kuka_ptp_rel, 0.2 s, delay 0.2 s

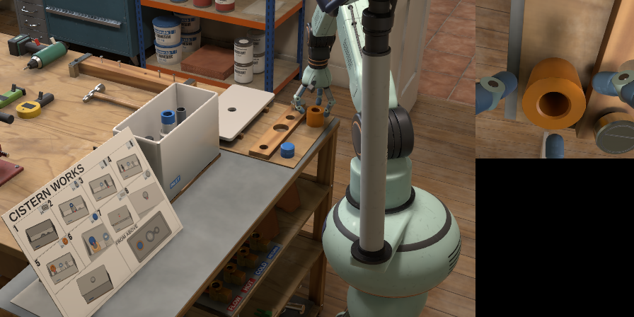R joints 53 44 89 5 44 -37, 332 -452 63, -1 -1 -100, 94 -33 0, 72, tips 0 -44 146, 38 22 146, -38 22 147. Torso joints 316. Base. Camera -378 1398 1162, 39 -74 -55, -88 -47 -1

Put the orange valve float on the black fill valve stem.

PTP_REL {A1 -0.01, A2 0.06, A3 -0.08, A4 -0.01, A5 0.04, A6 0.01}
GRIP(70.5)
SET_thumb({thumb_x 0.0, thumb_y 2.5, thumb_z 0.5})
SET_index({index_x -1.8, index_y -0.9, index_z 0.7})
SET_middle({middle_x 2.2, middle_y -1.0, middle_z 0.2})
